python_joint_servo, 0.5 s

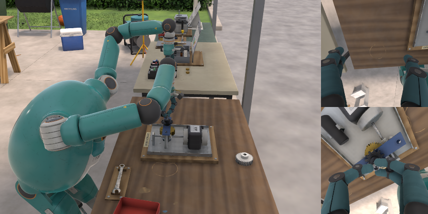R joints 133 15 -63 77 98 -103 -152, 409 159 145, 0 0 -100, -43 -90 0, 1, tips 0 -10 129, 12 8 131, -12 8 131. L joints 72 134 -33 99 -53 99 -85, 349 499 237, 0 0 -100, 0 -100 0, 126, tips 0 75 145, 12 -74 147, -12 -74 147. Torso joints 352. Base. Camera 651 -1141 829, -19 88 -44, 98 21 0
right.servo_j([2.313, 0.266, -1.102, 1.343, 1.718, -1.805, -2.650])
right.gripper.move(0.001)
right.move_thumb(0.000, -0.010, 0.129)
right.move_index(0.012, 0.008, 0.131)
right.move_middle(-0.012, 0.008, 0.131)
left.servo_j([1.260, 2.345, -0.577, 1.736, -0.928, 1.730, -1.481])
left.gripper.move(0.126)
left.move_thumb(0.000, 0.075, 0.145)
left.move_index(0.012, -0.074, 0.147)
left.move_middle(-0.012, -0.074, 0.147)
torso.move(0.352)
base.move(0.000, 0.000, 0.000)

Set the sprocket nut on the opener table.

right.servo_j([2.350, 0.455, -1.159, 1.514, 1.836, -1.765, -2.310])
right.gripper.move(0.000)
right.move_thumb(0.000, -0.006, 0.127)
right.move_index(0.012, 0.003, 0.128)
right.move_middle(-0.012, 0.004, 0.129)
left.servo_j([1.261, 2.346, -0.573, 1.733, -0.927, 1.734, -1.482])
torso.move(0.351)
